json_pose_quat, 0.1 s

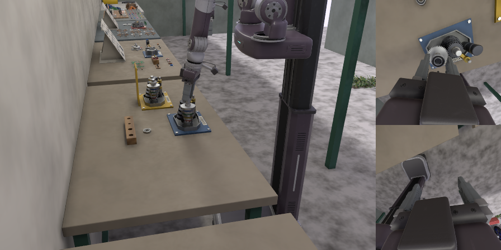R 239 -433 311, 0 0 -100, 0 -100 0, 94. L 372 161 152, 19 -6 -98, -32 -95 0, 42. Base. Camera 394 1502 648, -1 -90 -43, -100 2 -1
{"right": {"position": [0.239, -0.433, 0.311], "rotation": [0.002, -1.000, 0.000, -0.001], "gripper": 0.094}, "left": {"position": [0.372, 0.161, 0.152], "rotation": [0.017, 0.982, -0.163, 0.097], "gripper": 0.042}, "base": [0.000, 0.000, 0.000]}

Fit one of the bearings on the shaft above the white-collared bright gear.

{"right": {"position": [0.239, -0.434, 0.311]}, "left": {"position": [0.377, 0.159, 0.160], "rotation": [0.017, 0.982, -0.163, 0.098]}}
